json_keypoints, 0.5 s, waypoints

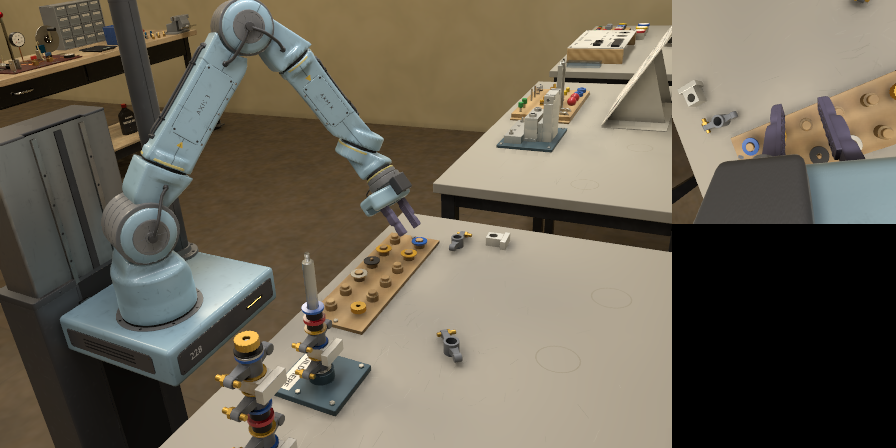R 453 337 119, 65 -16 -74, -24 -97 0, 34. Base. Camera 911 -698 666, -47 77 -43, 87 49 -9
{"arm": {"points": [375.3, 356.6, 208.2, 460.0, 363.1, 119.2, 447.0, 310.7, 119.4]}, "base": [0.0, 0.0, 0.000]}

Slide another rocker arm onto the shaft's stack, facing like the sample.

{"arm": {"points": [388.5, 476.7, 152.4, 462.6, 517.3, 62.9, 472.0, 464.1, 62.9]}}
